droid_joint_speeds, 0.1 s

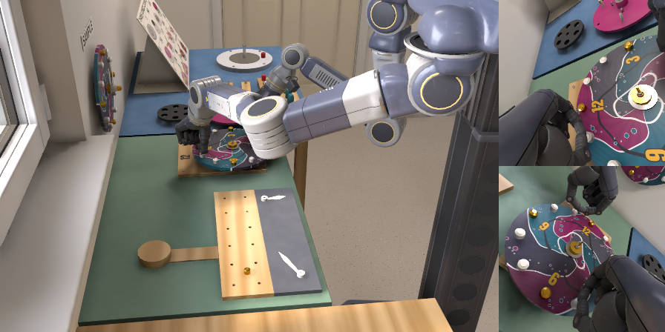R joints 35 0 -13 116 16 -88 -29, 396 -271 39, -8 -2 -100, 98 17 -9, 0, tips 17 41 106, 20 50 107, 7 45 62, -10 43 56, -22 42 51. L joints -8 70 -85 48 72 -48 -2, 550 -156 37, -4 7 -100, -53 85 8, 0, tips 17 -41 106, 20 -50 107, 7 -45 63, -10 -43 56, -22 -42 51. Torso joints 595. Base. Camera 358 1080 760, 4 -85 -52, -100 -5 -1

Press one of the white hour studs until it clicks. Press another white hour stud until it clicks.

[-0.01, -0.09, 0.01, -0.14, -0.02, 0.21, -0.07, 1.00, -0.010, -0.050, 0.030, -0.010, 0.040, 0.030, 0.000, 0.000, 0.000, 0.000, 0.000, 0.000, 0.000, 0.000, 0.000, -0.07, -0.09, 0.02, -0.16, 0.01, 0.09, -0.10, 0.99, -0.010, 0.050, 0.040, -0.010, -0.050, 0.040, 0.000, 0.000, -0.020, 0.002, -0.008, -0.017, -0.004, -0.010, -0.019, 0.000, 0.000, 0.000, 0.00]
